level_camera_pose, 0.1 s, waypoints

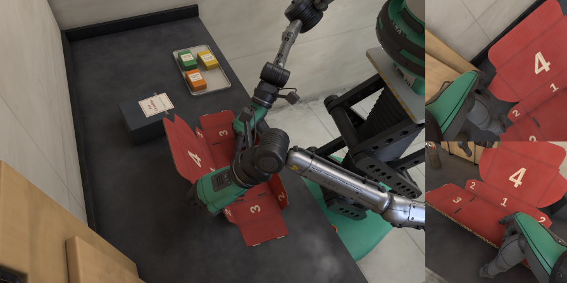R 111 733 531, 18 92 -34, -89 1 -45, 73, tips 16 -11 122, 16 109 122, 6 44 74, -10 40 66, -21 39 59. L 9 630 328, 8 99 10, 98 -9 18, 40, tips 15 -10 115, 15 -85 117, 6 -43 74, -10 -40 66, -21 -39 60. Base. Camera 743, 0 79 61, 100 0 0
R528683383518592466411501455073t500500500i500500500m500500500r500500500l500500500 L502658332508599510598491518040t500500500i500500500m500500500r500500500l500500500 B500500500

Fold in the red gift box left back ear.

R528686383519593468411503456057t497504501i498499500m500499499l501500499 L507663326501598519599497511058t498516509i500488508m500500501l500500501
